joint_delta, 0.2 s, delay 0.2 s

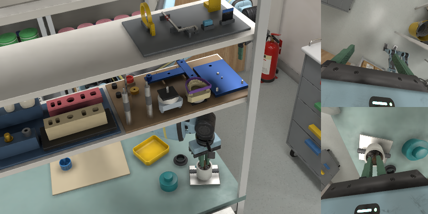R joints 136 20 -101 56 -74 95 -124, 651 -186 88, -2 0 -100, -36 -93 0, 13. L joints 36 109 14 110 115 -100 24, 377 466 164, 0 0 -100, 0 -100 0, 110. Torso joints 354. Base. Camera 1254 -899 1161, -58 50 -64, 69 72 -7

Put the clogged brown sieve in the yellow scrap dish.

R548499521489515557498488 L500501500501501500501500 B500500500
